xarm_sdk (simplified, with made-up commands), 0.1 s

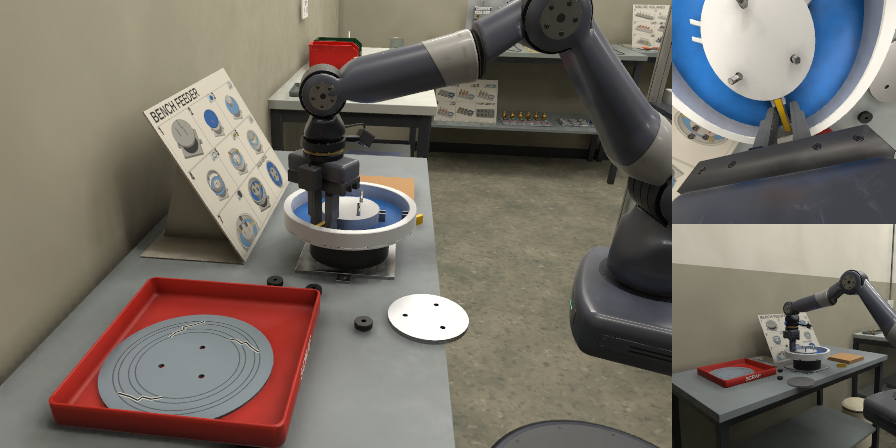R 579 250 86, 0 -1 -100, -98 20 0, 20. Camera 216 1001 479, 37 -83 -42, -91 -42 1
arm.set_servo_cartesian([578.7, 250.4, 86.0, 179.9, -0.5, -101.7])
arm.set_gripper_position(153)

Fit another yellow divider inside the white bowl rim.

arm.set_servo_cartesian([579.3, 250.1, 87.9, 179.9, -0.5, -101.7])
